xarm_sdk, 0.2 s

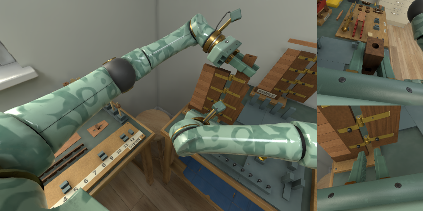R 549 21 103, 87 -19 -45, -22 -98 -1, 16. L 618 -30 276, -20 -93 -32, -98 21 0, 22. Base. Camera 183 39 483, 61 34 -71, 48 -88 0
right.set_servo_cartesian([549.0, 20.7, 103.2, -179.0, -63.2, -13.6])
right.set_gripper_position(124)
left.set_servo_cartesian([618.5, -30.1, 276.2, 179.6, -71.5, -101.9])
left.set_gripper_position(170)
base.move(0.0, 0.0, 0.0)

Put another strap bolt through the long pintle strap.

right.set_servo_cartesian([527.6, -2.2, 96.6, -179.8, -46.6, -13.0])
left.set_servo_cartesian([618.0, -29.8, 276.7, 179.0, -71.5, -101.2])
left.set_gripper_position(153)
